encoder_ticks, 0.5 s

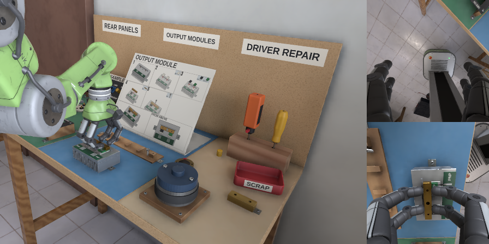R joints 6 -27 46 82 136 125 -12, 399 -230 851, 0 0 -100, -79 62 0, 12, tips 18 -15 130, 18 14 130, -18 14 130, -18 -14 130. L joints -6 -56 91 83 107 162 -156, 351 167 1024, 0 0 -100, 0 -100 0, 126, tips 18 74 147, 18 -74 147, -18 -74 147, -18 74 147. Torso joints 793. Base. Camera -291 -418 1227, 92 -7 -38, -4 -100 9
2116,1741,2571,2978,3595,3476,1913,12,18,-15,130,18,14,130,-18,14,130,-18,-14,130,1975,1407,3078,2996,3271,3893,272,126,18,74,147,18,-74,147,-18,-74,147,-18,74,147,793,0,0,2048

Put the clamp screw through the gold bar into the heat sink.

2118,1731,2600,2983,3570,3516,1891,15,18,-16,130,18,15,130,-18,15,130,-18,-16,130,1975,1407,3078,2996,3271,3893,272,126,18,74,147,18,-74,147,-18,-74,147,-18,74,147,793,0,0,2048
